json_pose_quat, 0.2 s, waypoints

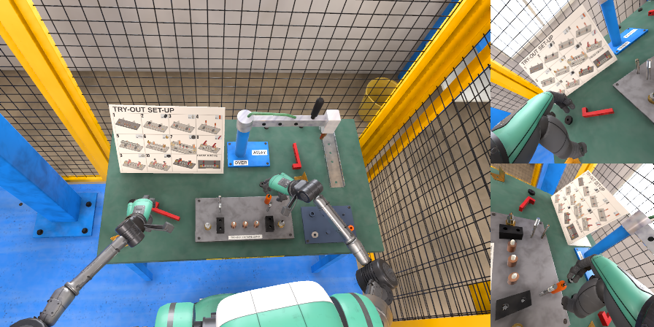R 503 -114 115, 0 1 -100, 71 70 1, 34, tips 15 22 124, 24 71 125, 6 72 126, -10 41 66, -21 39 60. L 413 329 171, 1 -1 -100, -100 0 -1, 68, tips 15 -6 124, 24 -88 125, 6 -89 125, -10 -40 66, -22 -39 60. Base. Camera 39 120 1336, 44 -10 -89, -6 -100 8
{"right": {"position": [0.503, -0.114, 0.115], "rotation": [0.000, -0.384, -0.923, -0.006], "gripper": 0.034, "thumb": [0.015, 0.022, 0.124], "index": [0.024, 0.071, 0.125], "middle": [0.006, 0.072, 0.126], "ring": [-0.010, 0.041, 0.066], "little": [-0.021, 0.039, 0.060]}, "left": {"position": [0.413, 0.329, 0.171], "rotation": [0.000, 0.705, -0.709, 0.005], "gripper": 0.068, "thumb": [0.015, -0.006, 0.124], "index": [0.024, -0.088, 0.125], "middle": [0.006, -0.089, 0.125], "ring": [-0.010, -0.040, 0.066], "little": [-0.022, -0.039, 0.060]}, "base": [0.000, 0.000, 0.000]}

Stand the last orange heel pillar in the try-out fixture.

{"right": {"position": [0.482, -0.160, 0.122], "rotation": [-0.004, -0.388, -0.921, -0.004], "gripper": 0.036, "thumb": [0.015, 0.021, 0.124], "index": [0.024, 0.072, 0.125], "ring": [-0.010, 0.041, 0.065]}, "left": {"position": [0.413, 0.328, 0.172], "thumb": [0.015, -0.005, 0.124], "index": [0.024, -0.089, 0.125], "middle": [0.006, -0.088, 0.125]}}
